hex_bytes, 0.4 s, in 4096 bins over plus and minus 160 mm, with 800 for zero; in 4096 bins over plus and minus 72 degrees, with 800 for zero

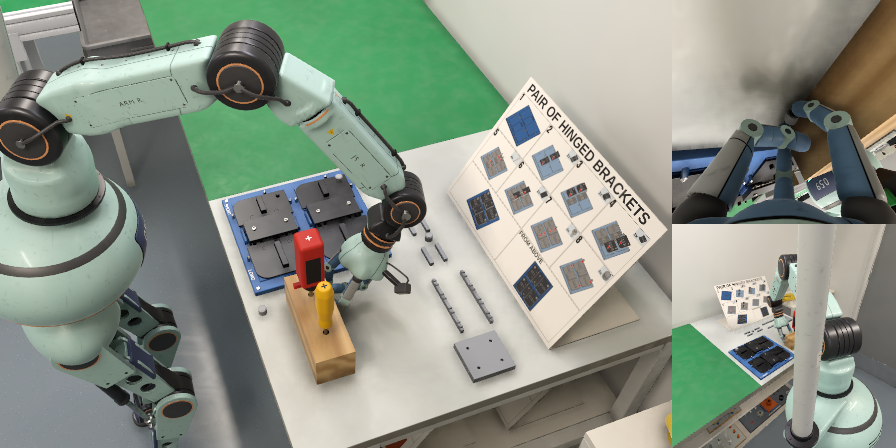R -1 1115 825, -43 89 -15, -84 -46 -29, 25, tips 0 22 116, 17 10 149, -17 10 149. Base. Camera 1927, 0 74 67, 100 1 0

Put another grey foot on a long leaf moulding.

800800800800800800DDF8008038277F47F67FB800800800800800800
